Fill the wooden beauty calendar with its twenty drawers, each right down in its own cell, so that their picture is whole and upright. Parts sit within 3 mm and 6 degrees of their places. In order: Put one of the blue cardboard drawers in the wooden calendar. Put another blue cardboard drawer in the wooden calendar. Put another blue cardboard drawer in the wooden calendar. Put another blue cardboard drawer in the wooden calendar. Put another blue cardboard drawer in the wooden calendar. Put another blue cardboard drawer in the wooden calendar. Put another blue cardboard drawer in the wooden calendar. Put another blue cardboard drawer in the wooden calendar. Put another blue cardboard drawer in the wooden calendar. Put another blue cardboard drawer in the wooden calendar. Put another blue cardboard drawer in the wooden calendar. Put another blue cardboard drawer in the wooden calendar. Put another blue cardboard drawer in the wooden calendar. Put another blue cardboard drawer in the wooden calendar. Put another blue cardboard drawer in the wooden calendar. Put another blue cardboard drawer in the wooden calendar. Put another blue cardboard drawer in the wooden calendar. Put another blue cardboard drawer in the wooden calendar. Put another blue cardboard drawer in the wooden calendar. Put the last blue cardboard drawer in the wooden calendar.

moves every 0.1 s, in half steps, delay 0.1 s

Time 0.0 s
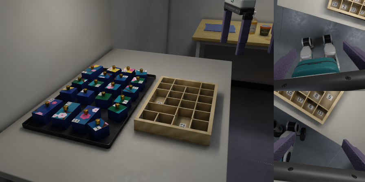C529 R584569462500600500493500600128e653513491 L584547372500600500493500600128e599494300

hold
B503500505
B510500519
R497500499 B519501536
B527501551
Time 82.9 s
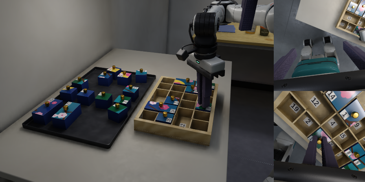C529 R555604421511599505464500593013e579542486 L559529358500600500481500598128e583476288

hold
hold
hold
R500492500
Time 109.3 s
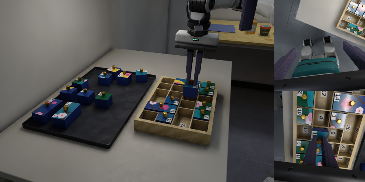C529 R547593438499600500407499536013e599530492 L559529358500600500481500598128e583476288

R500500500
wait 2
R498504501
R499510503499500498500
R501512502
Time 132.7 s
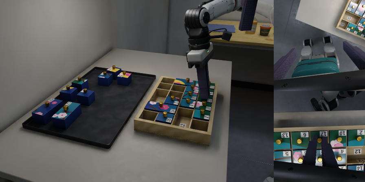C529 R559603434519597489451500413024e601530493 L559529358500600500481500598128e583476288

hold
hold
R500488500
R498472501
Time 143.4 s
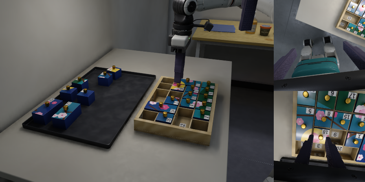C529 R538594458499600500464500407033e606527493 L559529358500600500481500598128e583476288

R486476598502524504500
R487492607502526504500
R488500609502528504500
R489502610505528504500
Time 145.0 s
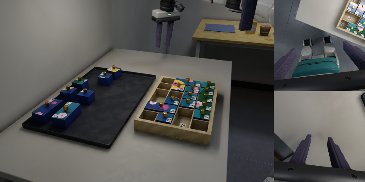C529 R532594543495599510411500455045e595532492 L559529358500600500481500598128e583476288

R496504502503500501500
hold
hold
B500500502
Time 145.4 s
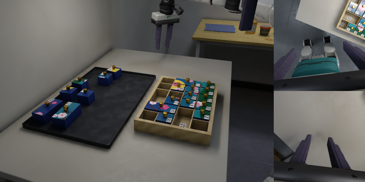C529 R531596544495599511411500455045e595532492 L559529358500600500481500598128e583476288

B500500512
B500500528
R498500496 B500500544
R495500496 L498500496 B500500556
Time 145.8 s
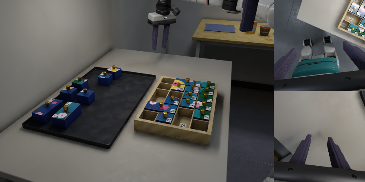C529 R521596538494599510413500450045e585532488 L560529354500600500476500597128e588476284

B500500564
B500500568
R500498500 L502500499 B500500569
B500500564
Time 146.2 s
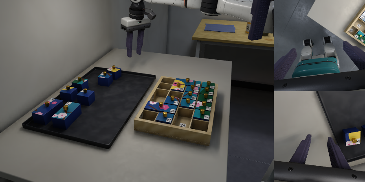C529 R488596511492599509425500434045e560532475 L562529339500600500457500590128e604476276

B500500555
B500500543
R501500502 L499500503 B500500529
R502500504 B500500513
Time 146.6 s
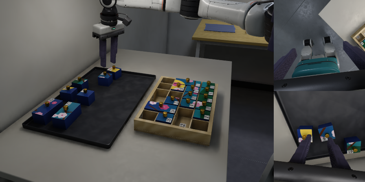C529 R466596486491599508436500423045e545532464 L566529327500600500444499583128e616476272

R503502505 L499500503
hold
R500500500
hold
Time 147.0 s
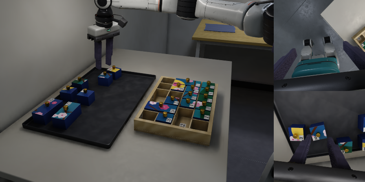C529 R465596485491599508437500423045e545532464 L566529327500600500443500582128e616476272

hold
hold
R501512502500500500488
R504524503
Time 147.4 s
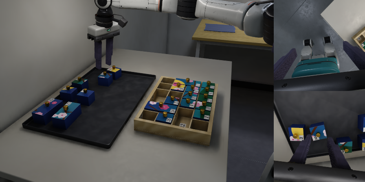C529 R465596485490599508437500423045e545532464 L566529327500600500443500582128e616476272

R505534504
R505536504
R502532504
R500522500
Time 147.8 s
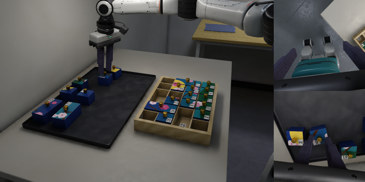C529 R466604486491599508437500423033e545532464 L566529327500600500443500582128e616476272

hold
R500502500
R500500500
R500500500500500500468
hold
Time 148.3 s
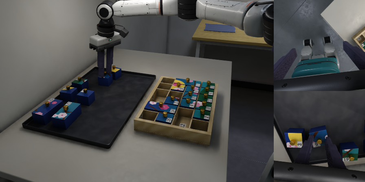C529 R466605486491599508437500423033e545532464 L566529327500600500443500582128e616476272

hold
hold
hold
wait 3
R500482500
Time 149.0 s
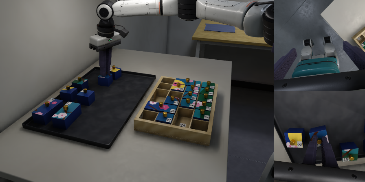C529 R466605486491599508437500423012e545532464 L566529327500600500443500582128e616476272

R500460500
R502430499500504500500
R508410498500510500500
R525420496500528500500
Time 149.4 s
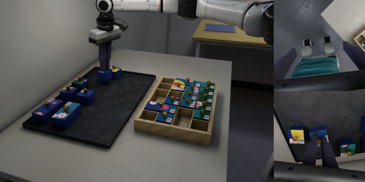C529 R466594486491599508435500424012e546531465 L566529327500600500443500582128e616476272

R539442493500546500500
R549468490500558500500
R556488486499564498500
R560500484499568498500
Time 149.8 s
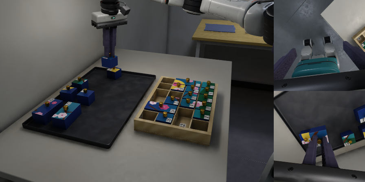C529 R475583484493599511413500451012e554526470 L566529327500600500443500582128e616476272

R560500481497568499500e543490520
R561500479497568499500
R562500476499570498500
R561500474499570498500
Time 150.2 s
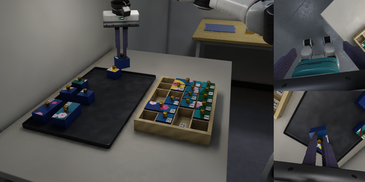C529 R486583480499599512400499494012e562524473 L566529327500600500443500582128e616476272

R560500472499568498500
R561500470499568498500
R559500466500568500500
R556500465498568501500
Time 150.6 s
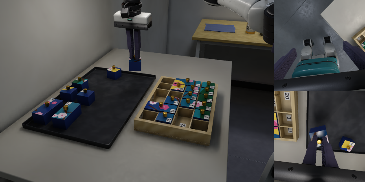C529 R500583474505599512410500544012e570522475 L566529327500600500443500582128e616476272

R555500464497568499500
R554500462497568499500
R551500459499568498500e530500505
R548500458499570498500
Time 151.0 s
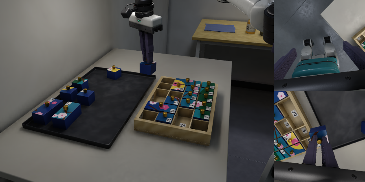C529 R513583465510599507449499586012e581519477 L566529327500600500443500582128e616476272

R548500458499570498500
R545500458499568498500
R543498457500568500500
R540498456500568500500
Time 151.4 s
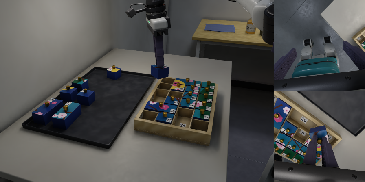C529 R523583456512599501498499600012e588517477 L566529327500600500443500582128e616476272

R538500457497568499500e534496500
R535500459497568499500e534500500
R530504463500564500500
R524520469500552500500
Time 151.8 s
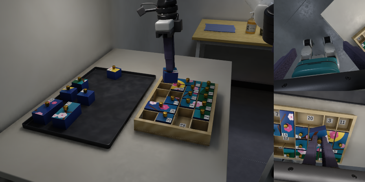C529 R531583447511599495547500588012e595516477 L566530327500600500443500582128e616476272

R517536477499538498500
R508542489499522498500
R501540497
R500524500
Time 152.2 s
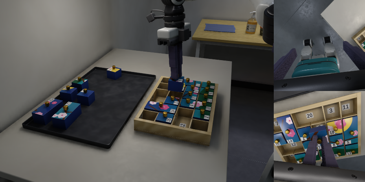C529 R534591443510599492567499574012e597515477 L566529327500600500443500582128e616476272

hold
hold
hold
R500500500
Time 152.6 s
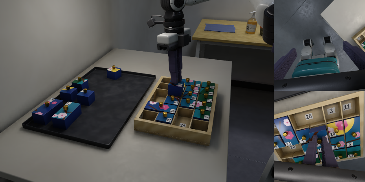C529 R534593443510599492567500575012e597515477 L566529327500600500443500582128e616476272

R500506500
R500510500499498503500
R500510500
R500510500
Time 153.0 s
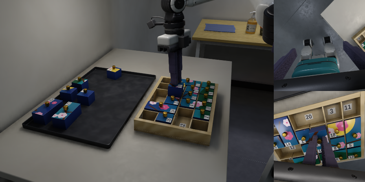C529 R534594443509599492566501575012e597516477 L566529327500600500443500582128e616476272

R500512500
R500512500
R500510500
R500510500
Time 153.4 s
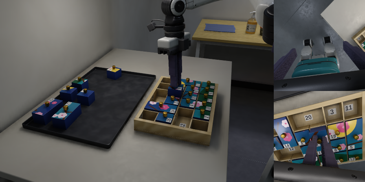C529 R534597443509599492566501575012e597516477 L566529327500600500443500582128e616476272

R500510500
R500512500
R500512500
R500510500
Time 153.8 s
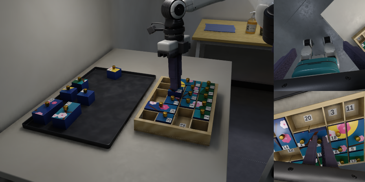C529 R534600443509599492566501575012e596516477 L566529327500600500443500582128e616476272

R500510500
R500510500
R500510500
R500512500e496510502
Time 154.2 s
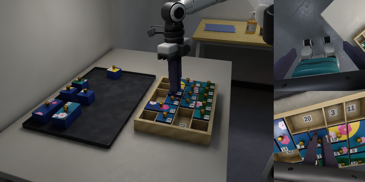C529 R534602443509599492566501575012e596516477 L566529327500600500443500582128e616476272

R500512500
R498510501
R500506500
hold
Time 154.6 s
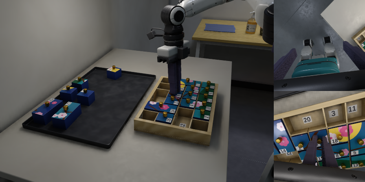C529 R534604443509599492566500575013e595517477 L566529327500600500443500582128e616476272

hold
R500500500
hold
hold
hold
R500500500500500500520
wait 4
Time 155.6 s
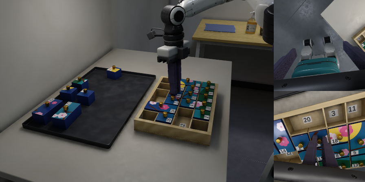C529 R534604443509599492566500575032e595517477 L566529327500600500443500582128e616476272

hold
hold
R500488500
R500474500
R491456500
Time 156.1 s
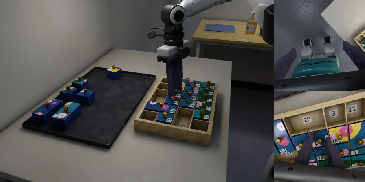C529 R534602443509599492566500575033e596517477 L566529327500600500443500582128e616476272

R479446502500500500512
R449454502501500502500
R418472503504500503500
R401488505e410516498
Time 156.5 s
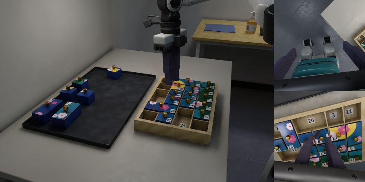C529 R526592443507599493566501575033e587516477 L567529327500600500443500582128e616476272

R396496505504500503500e408524493
R396500505
R395500504503500505500
R394502505504500507500
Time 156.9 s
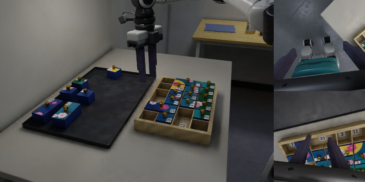C529 R507591444507600494566500575045e572520476 L566529327500600500443500582128e616476272

R393502507505500504500
R393500507505500504500
R393500507506500506500
R393500507506500506500
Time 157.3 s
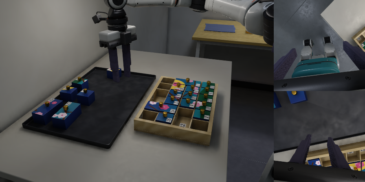C529 R481591445504600496566500575045e548529466 L566529327500600500443500582128e616476272

R393500507506500506500
R397508507
R408516506503500505500
R434524504505500504500
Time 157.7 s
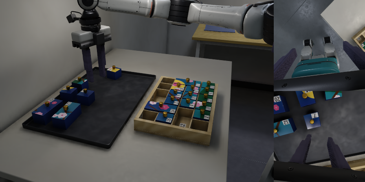C529 R459592446502600498566500575045e530537449 L566529327500600500443500582128e616476272

R463528504
R485520506
R496508505502500504500
R499500503
